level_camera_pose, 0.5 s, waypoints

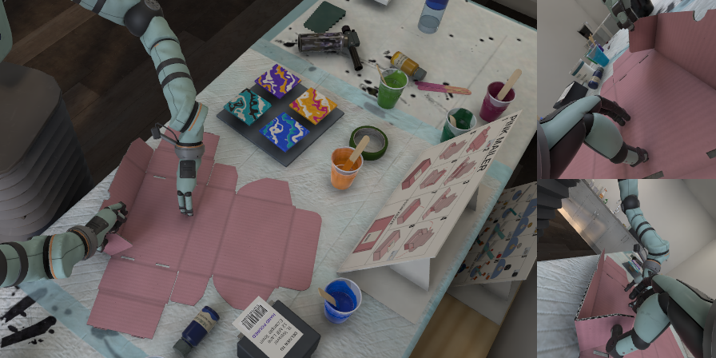R -271 1015 560, 15 95 26, 49 -30 81, 30, tips 13 10 91, 13 69 91, 5 36 62. L -136 1074 679, 0 100 0, -4 0 100, 50, tips 13 -8 105, 17 -70 105, 3 -71 105. Base. Camera 1089, 4 82 57, 100 -5 0
R432754390515595526549470581030t500500500i500500500m500500500 L466768420500600500496500600050t500500500i500500500m500500500 B500500500

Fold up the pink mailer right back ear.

R444748376518596522559472575030t499500500i499500500 L466771420500600499496501600030t501493500i500504500m500503500
